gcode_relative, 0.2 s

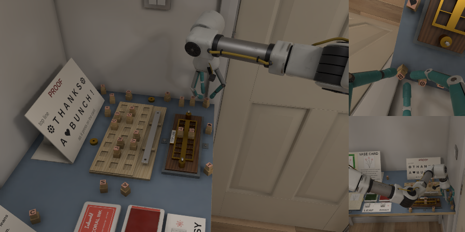R 542 -678 77, 4 -26 -96, 99 15 0, 23, tips 0 -27 199, 12 7 200, -11 7 200. Base. Camera 234 145 691, 35 -68 -64, -87 -49 5

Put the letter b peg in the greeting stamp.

G91 G1 X-5.1 Y0.8 Z-0.3 A-0.9 B5.7 C19.0 S22.7
